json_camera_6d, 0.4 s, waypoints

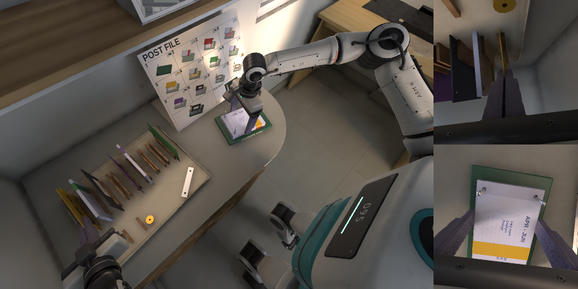R 93 -96 779, -4 45 89, -45 -81 38, 103. L -365 217 548, -66 -32 69, -68 64 -36, 1. Camera 1507, 5 -45 -89
{"right": {"position": [0.093, -0.096, 0.779], "rotation": [-0.890, 0.389, -0.239, -0.455, -0.805, 0.381], "gripper": 0.103}, "left": {"position": [-0.365, 0.217, 0.548], "rotation": [0.326, 0.700, 0.636, -0.681, 0.640, -0.355], "gripper": 0.001}}

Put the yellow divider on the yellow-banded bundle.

{"right": {"position": [0.094, -0.098, 0.776], "rotation": [-0.890, 0.390, -0.238, -0.455, -0.806, 0.380], "gripper": 0.117}, "left": {"position": [-0.364, 0.216, 0.545], "rotation": [0.326, 0.700, 0.636, -0.682, 0.640, -0.354], "gripper": 0.000}}
